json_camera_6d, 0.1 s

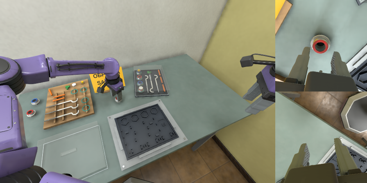R 377 39 398, 0 67 74, -41 68 -61, 50. L -121 28 689, 0 67 74, 72 51 -46, 43. Base. Camera 1432, 0 -67 -74
{"right": {"position": [0.377, 0.039, 0.398], "rotation": [0.913, 0.302, -0.274, -0.408, 0.679, -0.611], "gripper": 0.050}, "left": {"position": [-0.121, 0.028, 0.689], "rotation": [0.691, -0.537, 0.484, 0.723, 0.511, -0.465], "gripper": 0.043}, "base": [0.000, 0.000, 0.000]}

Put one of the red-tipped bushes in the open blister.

{"right": {"position": [0.377, 0.039, 0.398], "rotation": [0.913, 0.302, -0.274, -0.408, 0.679, -0.611], "gripper": 0.050}, "left": {"position": [-0.116, 0.036, 0.712], "rotation": [0.691, -0.540, 0.481, 0.723, 0.513, -0.463], "gripper": 0.043}, "base": [0.000, 0.000, 0.000]}
